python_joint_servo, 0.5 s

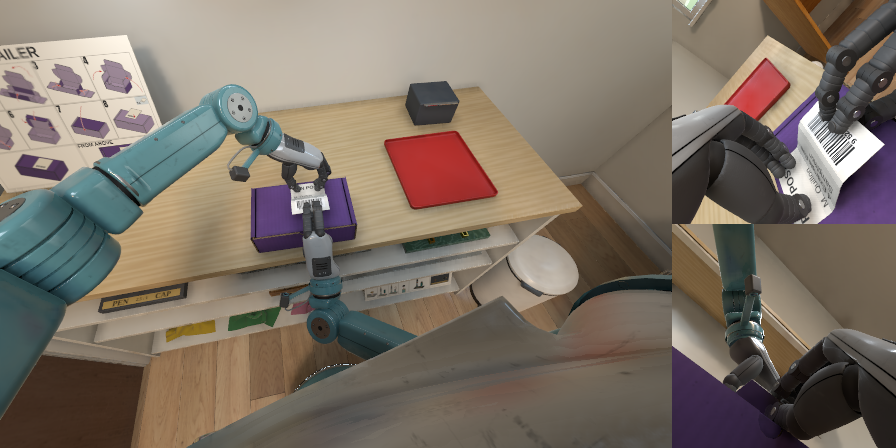R joints 4 3 -41 84 43 74 -55, 459 -98 99, 97 -24 0, -2 -6 100, 0, tips 15 40 123, 21 50 125, 4 52 125. L joints 83 -4 -80 50 98 -62 -57, 533 -116 82, 5 -1 -100, 20 98 0, 29, tips 15 -25 124, 21 -68 125, 4 -69 126. Torso joints 248. Base. Camera 156 -27 528, 49 -21 -84, -39 -92 0
right.servo_j([0.067, 0.048, -0.720, 1.460, 0.747, 1.297, -0.964])
right.gripper.move(0.000)
right.move_thumb(0.015, 0.040, 0.123)
right.move_index(0.021, 0.050, 0.125)
right.move_middle(0.004, 0.052, 0.125)
left.servo_j([1.444, -0.069, -1.397, 0.875, 1.713, -1.078, -0.999])
left.gripper.move(0.029)
left.move_thumb(0.015, -0.025, 0.124)
left.move_index(0.021, -0.068, 0.125)
left.move_middle(0.004, -0.069, 0.126)
torso.move(0.248)
base.move(0.000, 0.000, 0.000)

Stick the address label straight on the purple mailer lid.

right.servo_j([0.068, 0.048, -0.719, 1.460, 0.748, 1.295, -0.964])
right.move_thumb(0.016, 0.046, 0.121)
right.move_index(0.020, 0.044, 0.123)
right.move_middle(0.004, 0.049, 0.124)
left.servo_j([1.455, -0.077, -1.462, 0.846, 1.776, -1.041, -1.029])
left.move_index(0.021, -0.068, 0.126)
left.move_middle(0.004, -0.069, 0.125)
